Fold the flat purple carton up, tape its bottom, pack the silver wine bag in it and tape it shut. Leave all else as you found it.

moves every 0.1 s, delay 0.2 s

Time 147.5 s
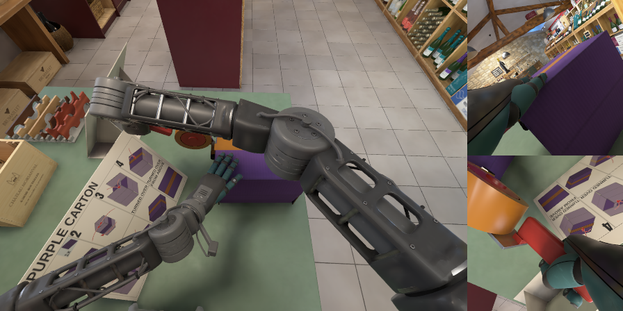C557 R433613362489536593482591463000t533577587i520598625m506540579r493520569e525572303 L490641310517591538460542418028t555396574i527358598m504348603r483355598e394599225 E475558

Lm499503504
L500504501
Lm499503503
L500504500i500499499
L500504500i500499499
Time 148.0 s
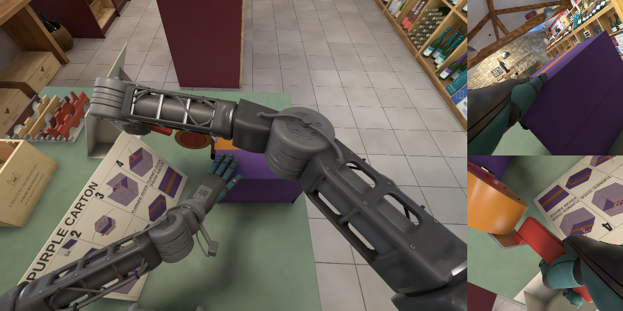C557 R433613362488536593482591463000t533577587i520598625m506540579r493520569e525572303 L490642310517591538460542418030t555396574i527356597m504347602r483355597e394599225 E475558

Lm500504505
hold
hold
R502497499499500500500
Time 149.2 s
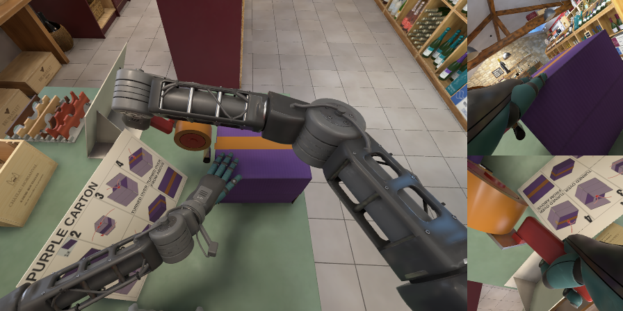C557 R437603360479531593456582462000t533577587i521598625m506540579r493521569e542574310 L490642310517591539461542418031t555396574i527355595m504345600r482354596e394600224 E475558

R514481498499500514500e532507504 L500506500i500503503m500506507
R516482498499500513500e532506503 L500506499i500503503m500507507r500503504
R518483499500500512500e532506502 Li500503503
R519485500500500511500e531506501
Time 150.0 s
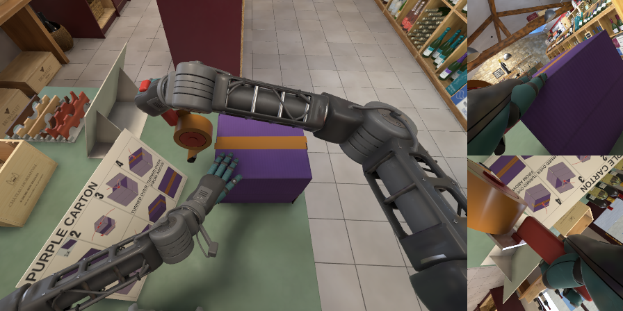C557 R450587359467519592424552462000t533577587i521598625m506540579r493521570e572580313 L490642310518590540461543419030t555396574i527356596m504346601r482355597e394601224 E475558

R518497500499500511500e527512494 Lm500507507
R509500500500500509500e517510495 Li500502503
R500503500500500506500e505509497 Lr500503504
R493504499 Lm501507507
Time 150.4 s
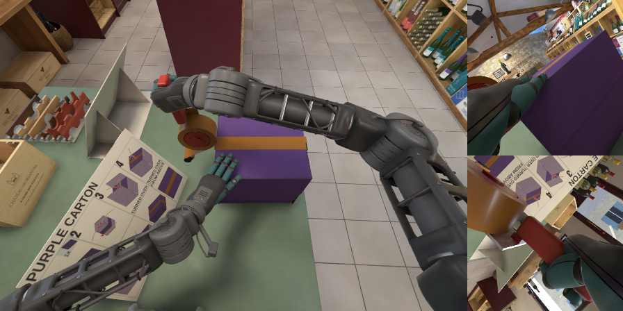C557 R458584359464513592416538462000t533577587i521598625m506540579r493521570e581585311 L490642310518590540461543419030t555396574i527357596m504346602r482355597e394601224 E475558

R492504499 Li500504504
Li500504505
R499501500499500500500 Lr500503503
Lm500507508
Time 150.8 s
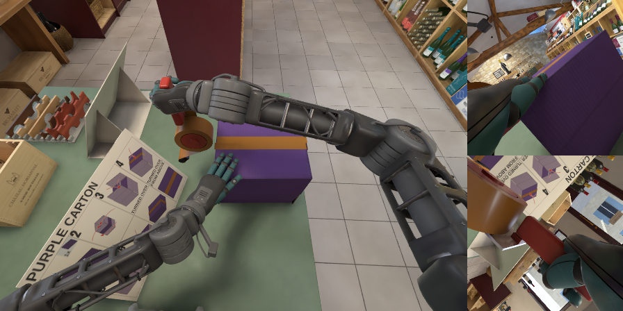C557 R456586359463510592414534462000t533577587i521598625m506540579r493521570e581588311 L490642310518590540461543419030t555396574i527356596m504346601r482355597e394601224 E475558

hold
Li500503504
R500499500499500500500
R502496500498501500500 L498503499i500504504m501507507
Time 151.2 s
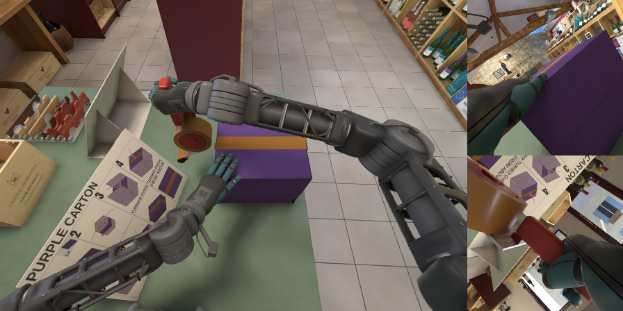C557 R456586359463510592414533462000t533577587i521598625m506540579r493521570e581589311 L490642310518590540461544419030t555396574i527356597m504346602r482355598e394601224 E475558

R506490502496503500500 L496496499i500507507
R513479504494505501500 L490489497496500498500i500506506
R520468507491507502500 L483482494495499494500i499502502r500500501
R525460509488508503500 L477480491494499489500i500498498m499503503r500498498
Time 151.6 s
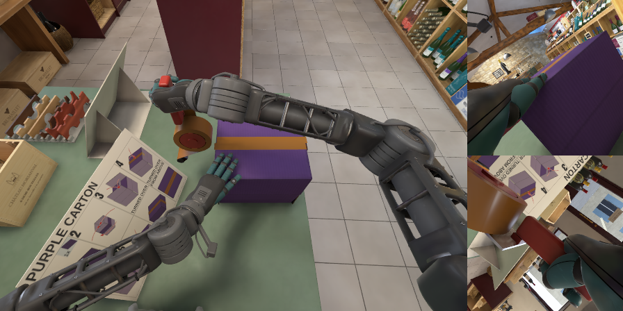C557 R457584359465512593413531463000t533577587i521598625m506540579r493521570e581588311 L490641310518590539461543419028t555396574i527358599m505348604r482357599e393600224 E475558

R527456510487509503500 L475483487493499485500i500495495m499496496
R530461514488509503500e511478501 L474488484493499483500i500496495m499494494r500497497e478483467
R533471518490509504500e514483499 L473490483493499482500m500494494r500497497
R536483525492508506500e521494495 L473491484493499482500
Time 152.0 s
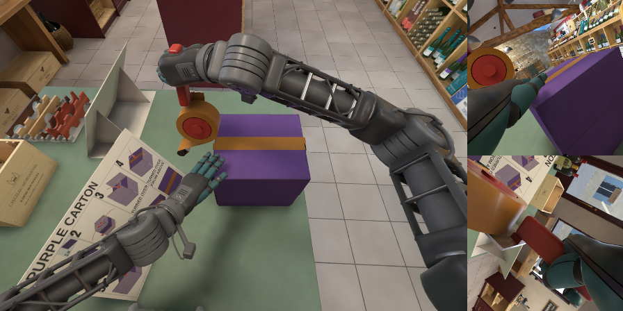C557 R469567364476526594407521470000t533577587i521598625m506540579r493521570e586578312 L480633305534589531470541414027t555396574i527358599m505351607r483358601e383592211 E475558

R538495530494506507500e526501492 L475492485493499483500r500498497
R540503534495506508500 L479493487494499486500m500500499
R541505536496506508500 L485496491496499490500r500500499
R541505535496506509500 L492497495498500494500r500501501
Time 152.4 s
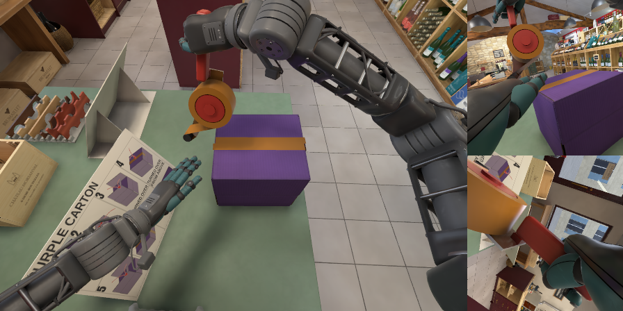C557 R486562375483533593403509479000t533577587i521598625m506540579r493521570e596577309 L470630297555581523481538410029t555396574i527357597m505347602r482355597e377584198 E475558

R541505535496506509500 L497499498499500498500r500501501
R541506535496506509500
R541506536496506509500
R540506536496505509500 L500500501
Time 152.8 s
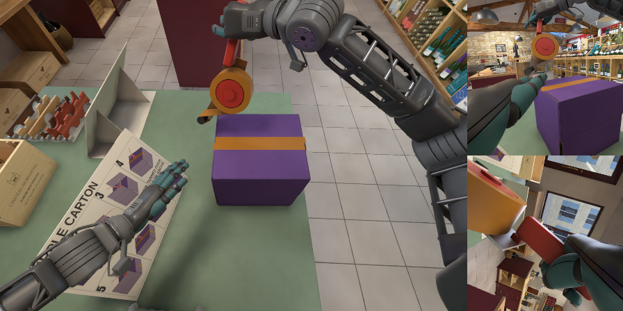C557 R504565390487535593401495488000t533577587i521598625m506540579r493521570e605580304 L467628295560577521485537408029t555396574i527357597m505347602r482355597e376582196 E475558

R540505535496505509500
R541505535496506509500
R541505535496506509500e505499497
R541505536496506509500e501500499
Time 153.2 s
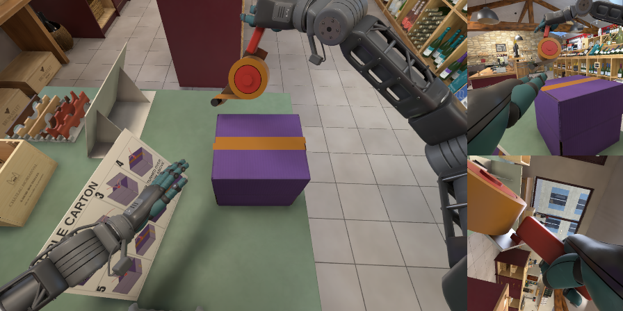C557 R519568404489538592401484495000t533577587i521598625m506540579r493521570e609580302 L467628295560577521485537408029t555396574i527357597m505347602r482355597e376582196 E475558

R541504536496506510500e497502501
R540507533495506510500e495504502
R538510530495506509500e494504502
R534518522494506509500e496507501
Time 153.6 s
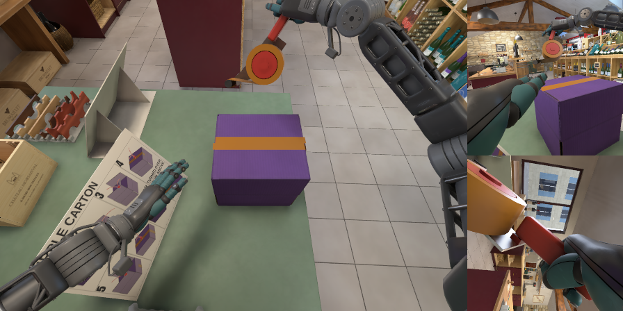C557 R540571421492541591405469506000t533577587i521597625m506540579r493521570e609582302 L467628295560577521484537408029t555396574i527357597m505347602r482355597e376582196 E475558

R528528512493507510500e505509494
R523539502491508510500e512510490
R521544495490508510500e518508485
R519547492489508511500m500502498e519506484
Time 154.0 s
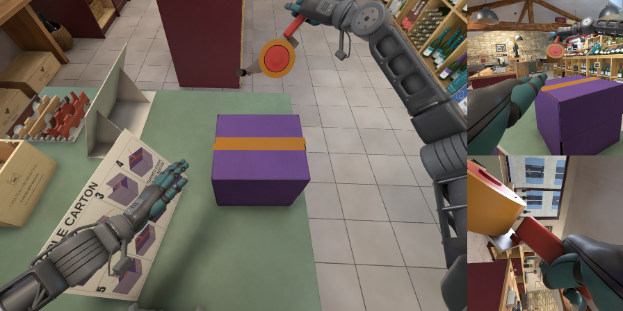C557 R553582428495547588411458518000t532577587i521597625m506540579r493521570e610585300 L467628295560577521484537408029t555396574i527357597m505347602r482355597e376582196 E475558

R519548491489509511500m500503498
R518549491489509511500m500504498
R518549491489508511500
R519548492488508511500m500503498
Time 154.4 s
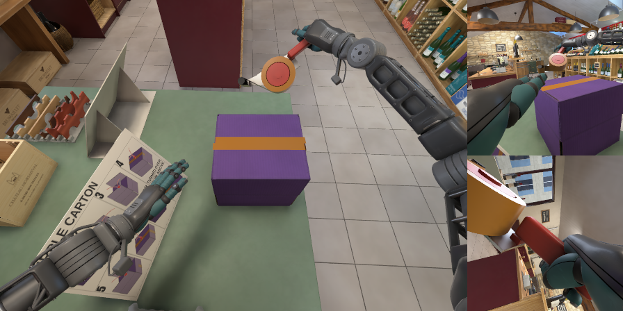C557 R561600425498557582420450533000t532577587i521597625m506541579r493521570e616587295 L467628295560577521484537408029t555396574i527357597m505347602r482355597e376582196 E475558

R520548492489508511500
R520547492489509511500
R519548491489509511500
R518548492489508511500
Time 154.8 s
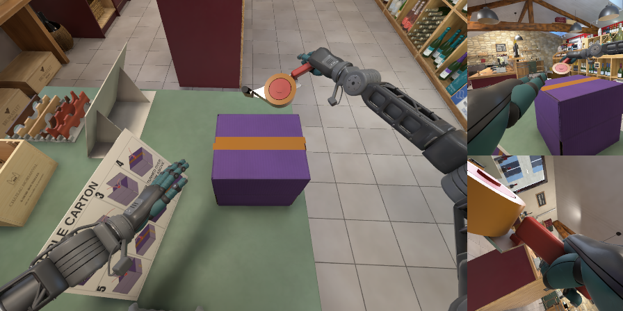C557 R570625420498569572434445551000t532577587i521597625m506543580r493521570e620591290 L467628295560577521484537408029t555396574i527357597m505347602r482355597e376582196 E475558

R518548492489508511500
R518544492490508510500
R516540492491507509500e498500501
R514537493491507509500e498492505
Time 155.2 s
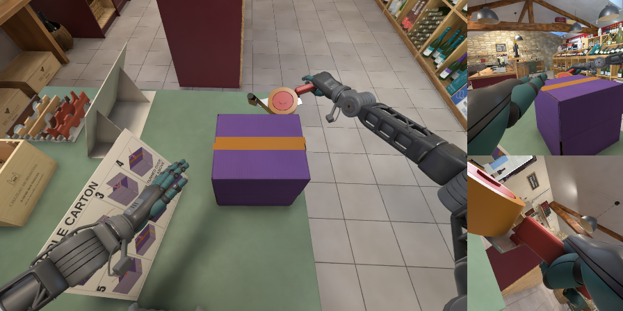C557 R579646416496578562449445566000t532577587i521597625m506543580r493521570e620596288 L467628295560577521484537408029t555396574i527357597m505347602r482355597e376582196 E475558

R517537494491507509500e495495508
R518543492490508510500e492500508
R516547491490508511500e487503509
R515544492492507510500e484507511
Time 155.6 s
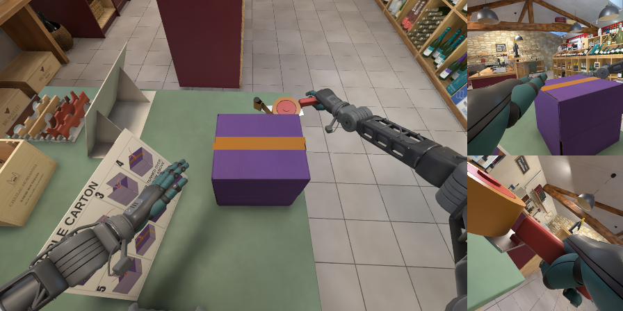C557 R585661413494584554460448576000t532577587i521597625m506543580r493521569e619595290 L467628295560577521484537408029t555396574i527357597m505347602r482355597e376582196 E475558

R510537495494505507500e482510511
R506532498496503504500e479513509
R502527499e477515509
R501525499499501502500e475517507
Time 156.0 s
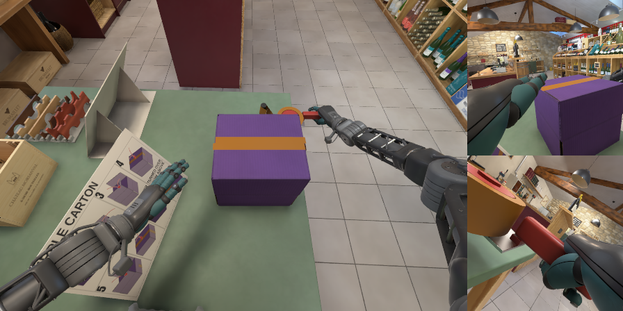C557 R591682409488588545474453584000t532577587i521597625m506543580r493521569e609600295 L467628295560577521484537408029t555396574i527357597m505347602r482355597e376582196 E475558

R500519500e477515505
R500512500e483511504
R500505500e491506502
Re498502501
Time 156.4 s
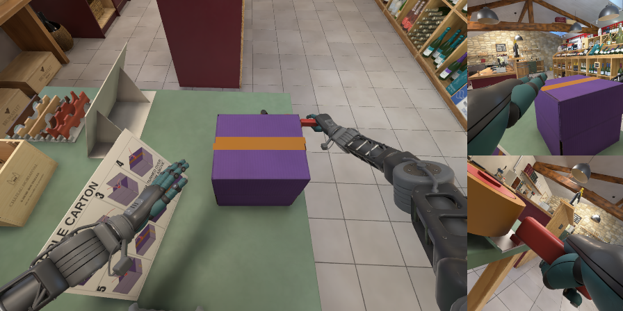C557 R591692409488589545475454585000t532577587i521597625m506543580r493521569e599607297 L467628295560577521484537408029t555396574i527357597m505347602r482355597e376582196 E475558

hold
hold
R500498500500500502500
hold
hold
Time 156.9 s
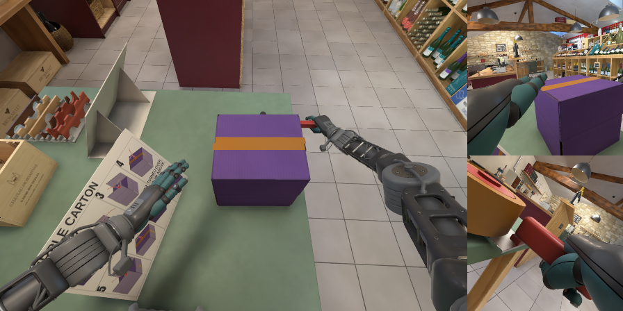C557 R591693409488589545475454585000t532577587i521597625m506543580r493521569e598608297 L467629295560577521484537408029t555396574i527357597m505347602r482355597e376582196 E475558

R500499500 L500499502
hold
L500499502
hold
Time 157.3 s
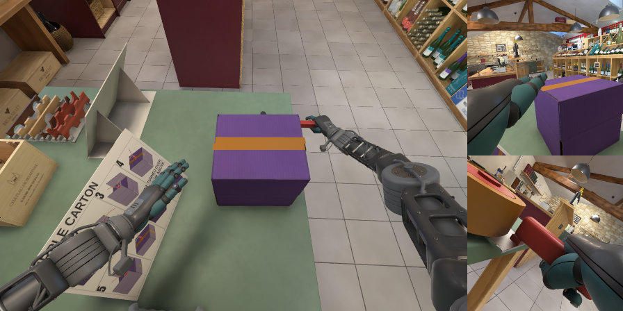C557 R591693409488588545475453585000t532577587i521597625m506543580r493521569e597608297 L467628295560577521484537408029t555396574i527357597m505347602r482355597e376582196 E475558

hold
R501490500 L504501501501500502500
R501480501 L507501502501501505500
R504465503 L514501504502502510500
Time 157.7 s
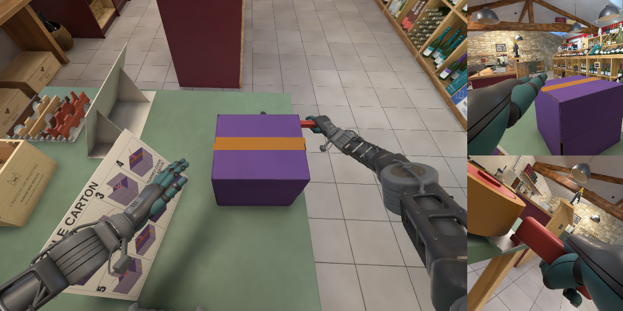C557 R591693409488588545475453585000t532577587i521597625m506543580r493521569e599607297 L467628296560577521484537408029t555396574i527357597m505347602r482355597e376583197 E475558

R503453504e538468493 L518502505503502514500
R502445504501499501500e537468491 L521502506503502516500
R500447504502498499500e530474490 L521502506503502517500
R498459503502498498500e520485491 L517501505503502514500
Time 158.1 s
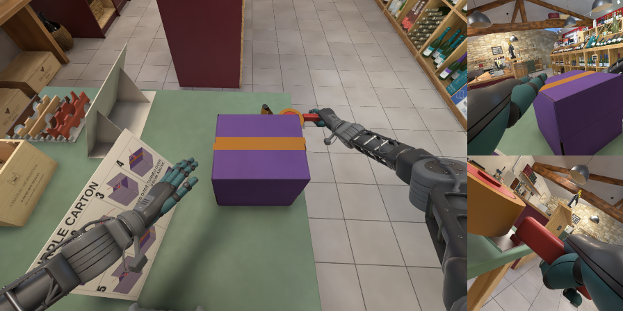C557 R592678411489588546475453585000t532577587i521597625m506543580r493521569e614595294 L472630297547585522476537410029t555396574i527357597m505347602r482355597e378585204 E475558

R495472502502498497500e512495492 L512501503502501510500
R493479501503498497500e508503491 L508501502502501508500
R494479501503497497500e506509489 L509501502501501507500
R495475502504497496500e506512489 L510502504501501508500
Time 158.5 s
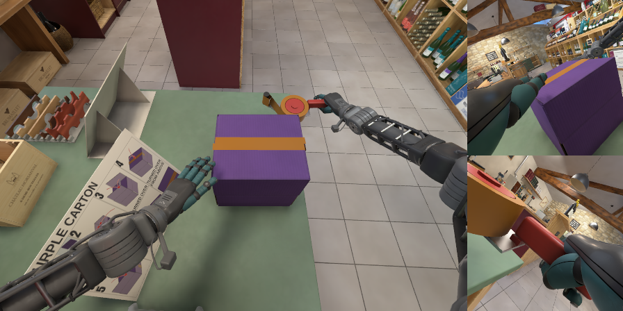C557 R592663413492587548470452582000t532577587i521597625m506543580r493521569e619592291 L478630299533591524468535412029t555396574i527357597m505347602r482355597e381585211 E475558

R493464505506496492500e504513490 L515503506502501510500
R491455507509495488500e504507492 L517504509503501511500
R491451508510495487500e504501496 L517508512502501508500
R491451508510495487500e504494499 L514509514501501505500
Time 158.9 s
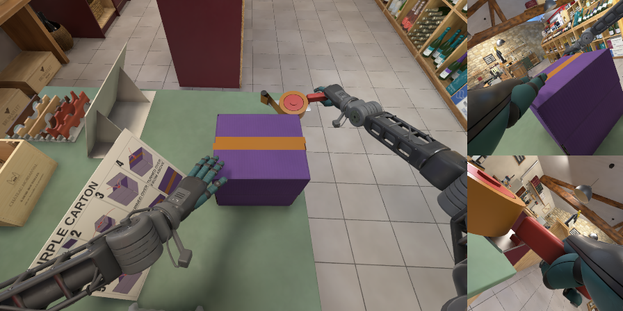C557 R590651415501583555459450576000t532577587i521597625m506543580r493521569e621598286 L483631301519594527462532414029t555396574i527357597m505347602r482355597e386586222 E475558

R491453507510495486500e504490502 L510511513
R491454507509494486500 L506512510
R491454507509494487500 L503512505
R492454508509495487500 L502511502
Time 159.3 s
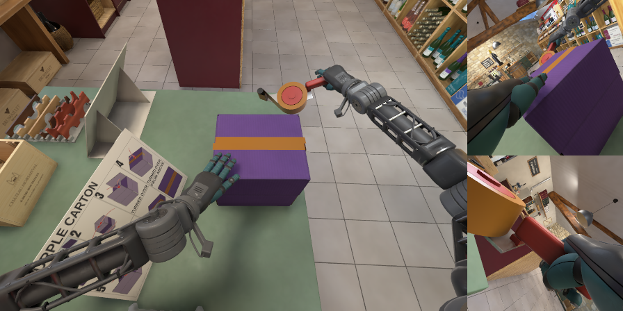C557 R587630419514572568442450564000t532577587i521597625m506543580r493521569e623595286 L488635306513595528458531414029t555396574i527357597m505347602r482355597e392588228 E475558

R491456507509495487500 L500508501
R491455507509494486500 L499505501m500501502
R490457506508494486500 Lm500501502
R486458504507494487500 L500502500i500501501
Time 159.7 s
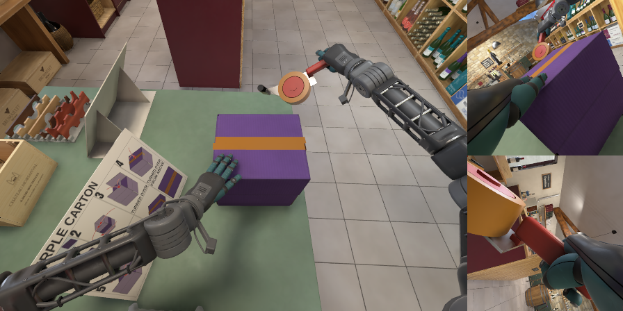C557 R584610423523557579426457552000t532577587i521597625m506543580r493521569e623589289 L489639307514595528458531415030t555396574i527357596m505346600r482355597e392590228 E475558

R476463498504493486500
R467467492501493486500 Li500501502
R459471487499492485500 Lr500501501
R455474484497491485500 Lm499503503
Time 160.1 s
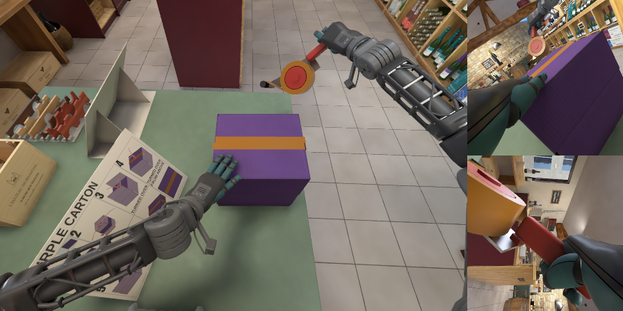C557 R576593424526543587413472540000t532577587i521597625m506543580r493521569e622582292 L489640307514595529459532415030t555396574i527356596m505345600r482355597e392591228 E475558

R453474483497492485500
R453473484497492485500 Li500500501m499503504
R453473484497492485500 Lr500501502
R454474484496492485500 Lm500503504
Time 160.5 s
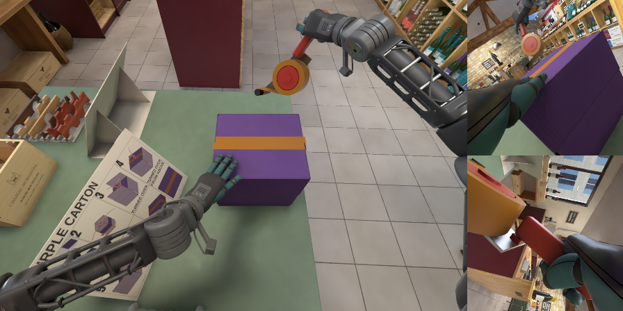C557 R559582419526538589405492531000t532577587i521597625m506543580r493521569e618580295 L489640307514595529459532415030t555396574i527356597m504346601r482355597e392591228 E475558

R454474484496491485500 Li500501501m500502503
R454473484497491484500e472484518 Lm500502502r499500500
R454473484497492484500
R454473484497492484500 Lm500503503
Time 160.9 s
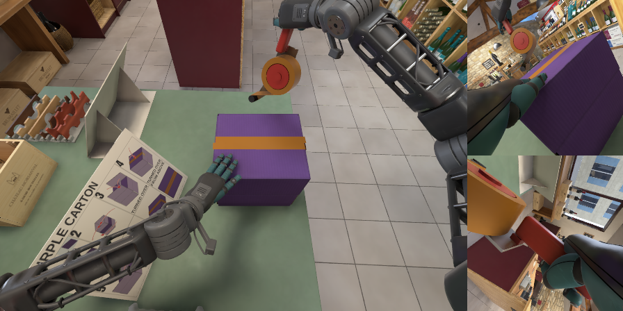C557 R536570411523535591403519517000t532577587i521597625m506543580r493521569e606574305 L489639307514595529459532415030t555396574i527357598m504346601r482355598e392591228 E475558

R454474484496492484500 Li500500499r500501501
R454474484496492484500 Lm500504503r501501500
R454476483497492485500 Li500500498r501500500
R456481482497492485500 Li500499498m500503503
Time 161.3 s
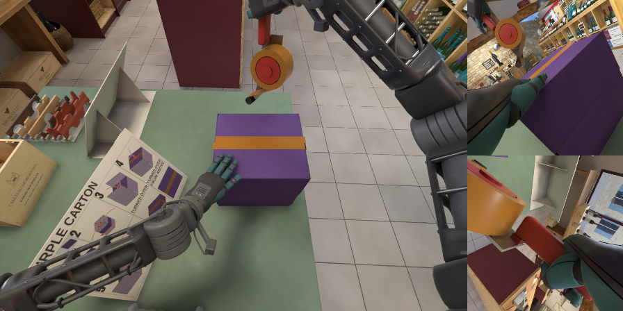C557 R516558404520532593410542505000t533577587i521597625m506543580r493521569e589566312 L489639307514595529459532415030t555396574i527357598m504346601r482355598e392591228 E475558

R460493480497492486500 Li500499497m500504505
R464503478497491487500 Li500499496m500504504
R467513477497491488500 Li501498495m500504505
R468516475498491490500e485497501 Li501498495
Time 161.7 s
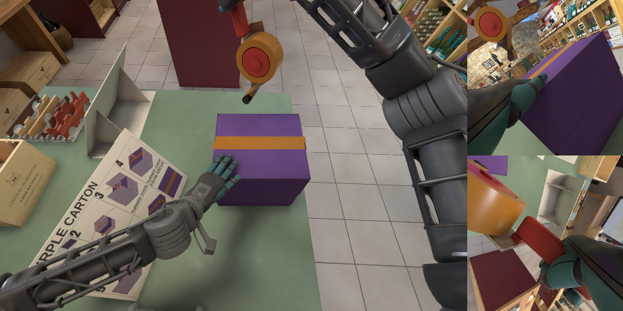C557 R497552396515530594421561493000t533577587i521598625m506543580r493521569e575560314 L489639307514595529459532415029t555396574i527357598m504347602r482355597e392591228 E475558

R469520475498491490500 Li500499500
R469520475498491490500 Lm499504504
R469520475497491490500 Li499502503
R469519475497491490500 Li500502502
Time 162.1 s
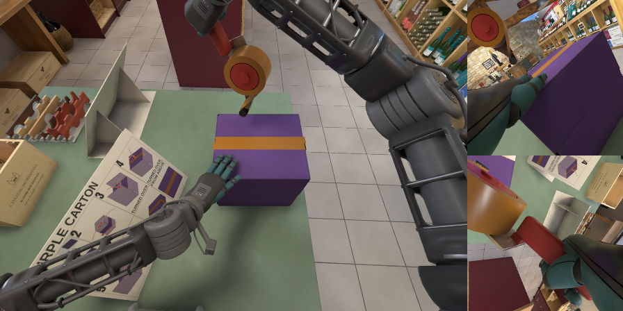C557 R483560386507530595433572482000t533578587i521598625m506543580r493521569e569561314 L489640307514595529459532415031t555396574i527354594m504346601r483355597e392591228 E475558

R469519475498490490500 Li500501501m500504505
R469520475498490490500
R469520475498490489500
R469519475498491489500
